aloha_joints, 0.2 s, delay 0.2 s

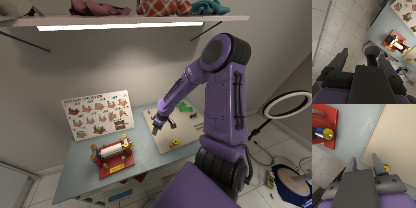R joints 154 27 -14 126 -2 -26 -23, 395 -323 136, 9 22 -97, 20 -96 -20, 50. L joints 154 18 16 67 13 -111 43, 550 302 475, 0 0 -100, 0 -100 0, 94. Torso joints 795. Base. Head -42 42. Camera 112 -55 718, 55 -50 -67, -67 -74 0
[2.691, 0.314, 0.278, 1.164, 0.235, -1.945, 0.751, 1.00, 2.692, 0.478, -0.253, 2.197, -0.030, -0.451, -0.394, 0.53, 0.795, 0.000, 0.000, 0.000, -0.740, 0.732]

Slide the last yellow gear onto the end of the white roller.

[2.691, 0.313, 0.278, 1.163, 0.236, -1.947, 0.752, 1.00, 2.482, 0.394, -0.385, 1.918, 0.355, -1.139, 0.156, 0.53, 0.795, 0.000, 0.000, 0.000, -0.739, 0.732]
